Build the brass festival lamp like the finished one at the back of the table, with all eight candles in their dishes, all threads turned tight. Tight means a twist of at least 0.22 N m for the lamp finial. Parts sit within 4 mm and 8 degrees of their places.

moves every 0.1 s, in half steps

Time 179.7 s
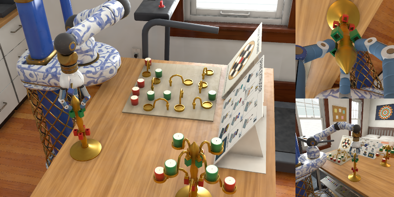C536 R423705528497600499404498527037t500474646i523513646m478514646e465641599

R500498500502392501500e485470509
R500498500503392500500
R500500500504392501500
R500500500503392503500e480470509
R500498500502392501500
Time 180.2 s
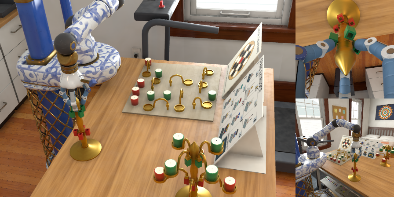C536 R423705528497600499425497434037t500474647i523513646m477514647e460632601

R500498500503392503500e477472507
R497498500503394503500
R500500500504394501500e473472504
R500500500504392501500
R500500500504392501500e471474505
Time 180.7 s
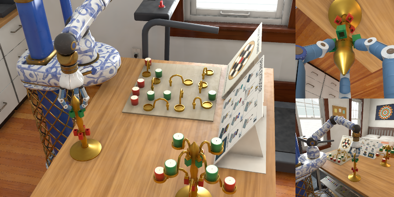C536 R423705528497600499514499401037t500474647i523513646m477514647e453624603

R502498501503392500500
R500498500502392501500e471476505
R500500500503392503500
R500500500503392503500
R500500500504392501500e470482502
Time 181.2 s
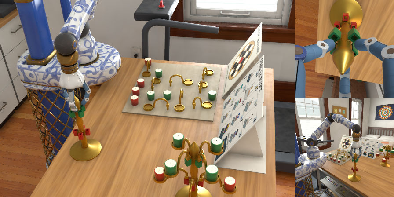C536 R423705528497600499591502458037t500474647i523513646m477514647e444618604

R499498502504392501500
R500500500502394501500
R500500500502394501500
R500500500504392501500t500503500i498499501m503498500e474490500
R500498500504392501500t500505500i497498500m505497500
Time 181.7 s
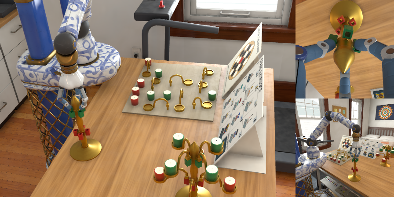C536 R423705528497600499585503553035t500475647i522513647m478513647e436614604

R500500500502400501500t500505500i496498500
R500498500502438501500t500505500i495497500m505497500
Rt500505500m505497500
Rt500500499i496498500m505497500
Rt500502499i498499499m502499499
Rt500507497i492496496m507495496
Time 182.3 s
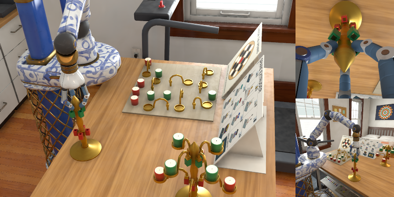C536 R423705528497600499560502580025t500478647i518510647m484510648e433613604

Rt500513495i486492493m513492492
R500500500498508499500t500515494i483490491m516490491
R500500500498544499500
R500498500498584499500t500513494e527510501
R500498500497604500500
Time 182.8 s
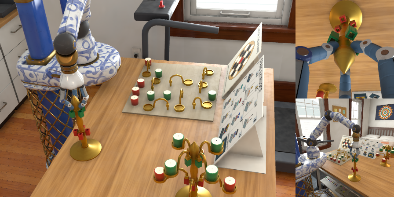C536 R423705528498600499582502558021t500481646i517509646m485510646e435614604

R502498501496608499500
R500498503496608499500
R500498503498606499500e532516498
R502498501498606499500
R502498501496608499500
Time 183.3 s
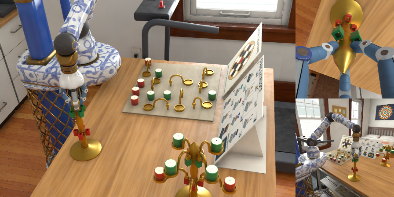C536 R423705528498600499596502473021t500481646i516509646m485509647e443617604

R500498503496608499500e534520499
R502498501498608499500
R502498501498608499500
R502498501496606499500i486491492m516490490
R503498503496606499500e532528498
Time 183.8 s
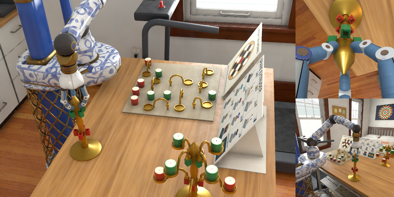C536 R422705528497600499521499402021t500481646i516509646m485509647e451623603

R503498503497608497500
R502498501497608497500
R502498501497608497500e531530494
R504498501497608500500
R504498501497606500500
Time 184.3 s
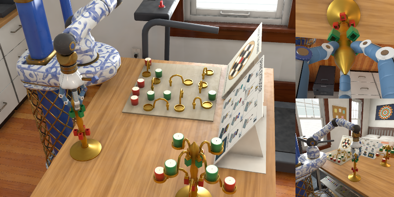C536 R422705528497600499430497429021t500482646i516510646m485510647e459631601

R503498500496606499500e522532495
R503498500497608497500
R503498500497608497500i486489492m515488490e520534491
R503498500496608499500
R503498500496608499500
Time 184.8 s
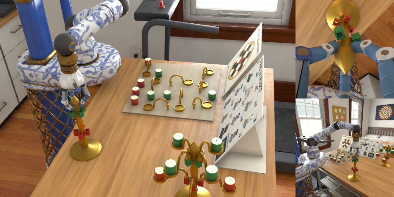C536 R422705528498600499400498509021t500482646i516510646m485510646e464639600

R501498498497608497500e513532490
R501498498497606497500
R501498498497606500500
R501498498496608499500e509530489
R501498498497608497500t500509497i488492494m511490494
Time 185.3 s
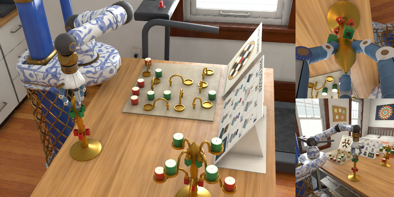C536 R423706528497600499461500592021t500482646i517509647m486510646e468647598

R501496498497608497500t500503499i496497498m503496498e508530491
R500498500497602497500t500500499i500501500m499500500
R500498500498566499500t500499499i500501500m499501500
R500498500500520500500t500499500i500501500m498501500
R500500500502464501500t500499500i501502500m497501500
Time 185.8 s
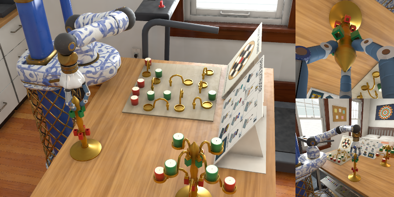C536 R423705528498600499527502596026t500479646i520510647m484512646e469652596

R500500500503420503500t500495500i504503499m494502500e496484505
R497498500503398503500i504503499m494502500
R500500500503394500500m495501500e492476507
R500498500503394500500i501501500
R499500502503394503500
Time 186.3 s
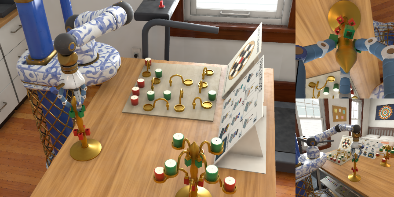C536 R423705528498600499445500584037t500474646i523514646m478514646e467646598

R499500502503394503500e491474508
R500498500502396501500
R500498500502396501500
R500500500503394503500e485472506
R500500500504394501500
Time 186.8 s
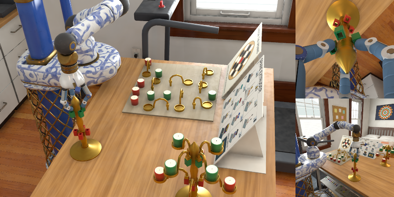C536 R423705528497600499400497502037t500474646i523514646m477514646e464638600

R498500499504396501500e481472505
R499498502502396501500
R500498500502394501500e481472508
R500500500503394503500
R500500500504394501500
